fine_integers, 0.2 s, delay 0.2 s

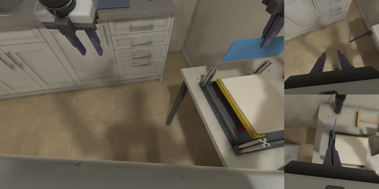R 592 -432 1049, 5 -29 -96, -98 -19 0, 3. L 507 201 1049, 29 0 -96, 0 -100 0, 50. Base. Head 3 56. Camera 141 4 1332, 56 3 -83, 5 -100 0
59196,-43157,104862,22574,-18637,3380,294,50655,20067,104859,31063,-2,4686,4955,0,0,0,520,9787

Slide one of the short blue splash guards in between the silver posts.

59572,-42730,104129,22885,-18336,3459,0,50620,20048,104882,31057,-2,4684,4956,-1,-3,0,514,9775
